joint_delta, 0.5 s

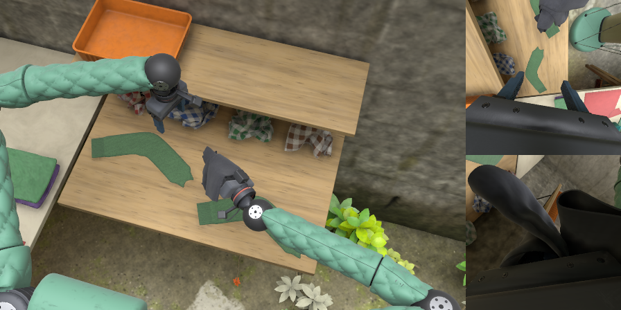R joints 96 63 -106 139 159 24 150, 641 -78 327, 61 79 -3, -56 47 68, 5. L joints 109 34 -82 108 110 -102 -34, 671 53 458, 0 0 -100, -93 36 0, 75. Torso joints 649. Base. Camera -19 -317 1705, 45 12 -89, 28 -96 1

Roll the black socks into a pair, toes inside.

R469503527502542514569495
